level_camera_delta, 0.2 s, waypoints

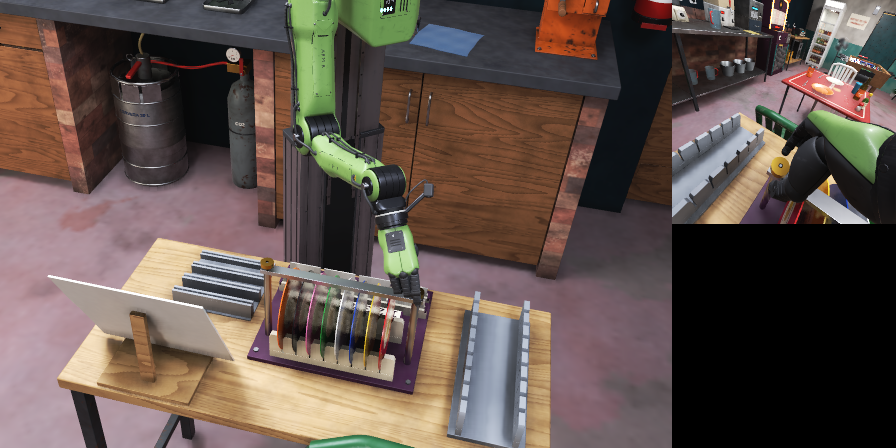R 197 956 1050, 31 95 0, -3 0 -100, 26, tips 15 18 124, 15 75 126, 6 44 73, -10 40 65. Base. Camera 1956, 2 60 80, 100 -4 0

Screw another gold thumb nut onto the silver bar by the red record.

R501499500500500500501t500500500i500500500m500500501r500500501 B500500500
